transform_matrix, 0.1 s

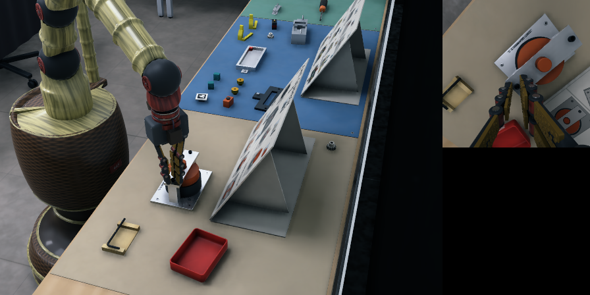R 642 -247 95, -1 1 -100, 47 88 1, 14. Base. Camera 1272 -1043 933, -42 68 -60, 86 51 -2
matrix: -0.883 0.470 -0.008 0.642 0.470 0.883 0.012 -0.247 0.013 0.007 -1.000 0.095; gripper: 0.014
base: 0.000 0.000 0.000

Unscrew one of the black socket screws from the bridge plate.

matrix: -0.507 0.862 -0.006 0.642 0.862 0.507 0.011 -0.247 0.013 0.000 -1.000 0.095
